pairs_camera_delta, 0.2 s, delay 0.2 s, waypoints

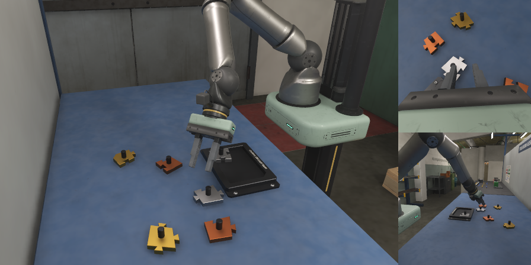R 4 80 787, -27 95 -16, -90 -20 38, 33. Base. Camera 517, 0 -88 -47

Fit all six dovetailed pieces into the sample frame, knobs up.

position x=-39 y=+43 z=-80 rotation rx=-2.2 ry=+3.0 rz=+3.3 | base forward=+0 left=-1 turn_left=+0.0
